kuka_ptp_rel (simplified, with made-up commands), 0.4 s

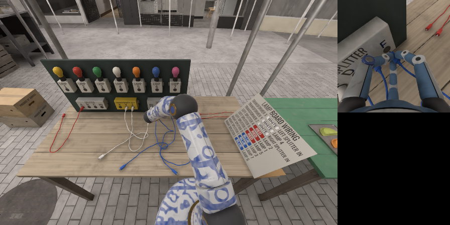R joints -17 56 18 88 -101 60 -92, 694 143 108, 73 -45 -51, -68 -42 -60, 10, tips 0 -9 145, 12 5 146, -14 6 146. Torso joints 568. Base. Head 0 46. Camera 21 151 774, 70 0 -72, 0 -100 0

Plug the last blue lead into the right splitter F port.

PTP_REL {A1 -0.07, A2 0.26, A3 -0.89, A4 0.33, A5 -2.97, A6 -1.00, A7 2.11}
GRIP(0.0)
